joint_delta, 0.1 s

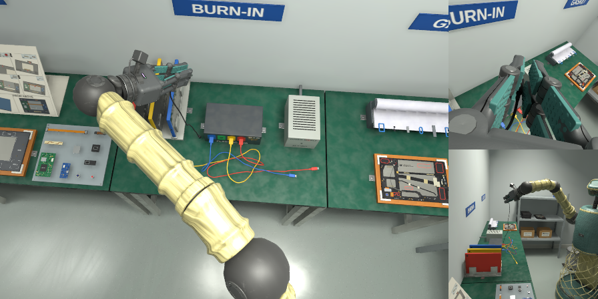R joints 136 2 28 55 98 96 98, 951 -259 539, 19 -86 -47, -97 -22 1, 9. Torso joints 553. Base. Camera 468 -171 1306, 31 -13 -94, -39 -92 0

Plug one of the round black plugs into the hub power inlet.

R527519508509490476464496 B500500500
